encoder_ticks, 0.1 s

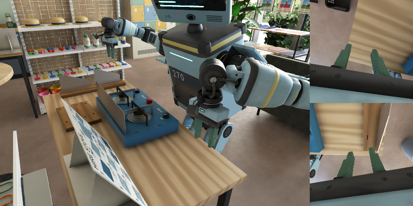R joints 112 105 -75 109 96 -109 -9, 266 -585 237, 1 1 -100, 23 -97 -1, 34. L joints 142 84 -110 125 101 -100 45, 340 403 216, 0 1 -100, 6 -100 -1, 46. Torso joints 477. Base. Camera 745 779 614, -46 -76 -46, -86 52 0
3317,3248,1200,3291,3145,810,1950,34,3658,2998,797,3468,3199,908,2562,46,477,0,0,2048

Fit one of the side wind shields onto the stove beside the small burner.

3226,3290,1240,3226,3128,855,1928,34,3658,2998,797,3468,3199,907,2563,46,477,0,0,2048
